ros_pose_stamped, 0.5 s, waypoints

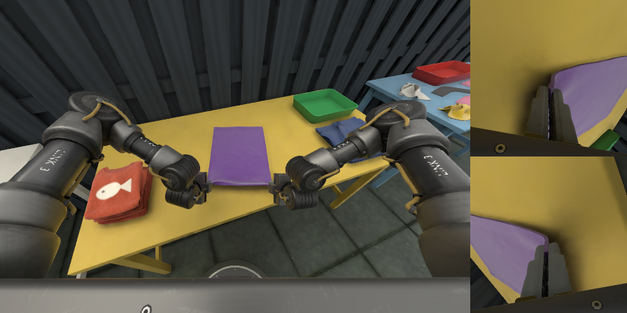R 466 -156 836, 63 17 -76, -77 2 -64, 3. L 471 114 837, 62 -19 -76, 77 -1 64, 4. Base. Camera 128 -1 1418, 65 0 -76, 0 -100 0
right_pose: {position: {x: 0.4656, y: -0.1558, z: 0.8357}, orientation: {x: -0.677, y: 0.648, z: -0.183, w: 0.297}}
right_gripper: {position: 0.0027}
left_pose: {position: {x: 0.4710, y: 0.1136, z: 0.8370}, orientation: {x: 0.689, y: 0.636, z: 0.176, w: 0.298}}
left_gripper: {position: 0.0039}
base: {forward: 0.0000, left: 0.0000, turn_left: 0.000}

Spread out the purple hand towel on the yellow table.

right_pose: {position: {x: 0.4618, y: -0.1548, z: 0.8325}, orientation: {x: -0.676, y: 0.648, z: -0.185, w: 0.298}}
right_gripper: {position: 0.0002}
left_pose: {position: {x: 0.4671, y: 0.1144, z: 0.8335}, orientation: {x: 0.688, y: 0.635, z: 0.179, w: 0.301}}
left_gripper: {position: 0.0000}
